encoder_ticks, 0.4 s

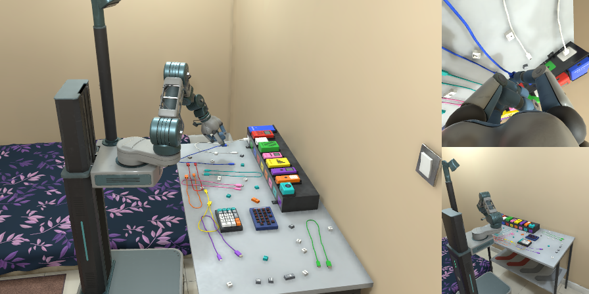R joints 27 -106 40 104 33 22 56, 458 307 90, 52 5 -85, 85 10 52, 0, tips 0 21 128, 9 0 153, 0 -19 96, -9 0 153. Torso joints 586. Base. Camera 322 -1707 1115, 6 89 -46, 100 -6 2
2360,842,2504,3231,2419,2302,2685,0,0,21,128,9,0,153,0,-19,96,-9,0,153,586,0,0,2048

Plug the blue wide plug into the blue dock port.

2354,880,2564,3207,2402,2249,2680,0,0,27,122,-7,0,141,0,-23,98,7,0,142,586,0,0,2048
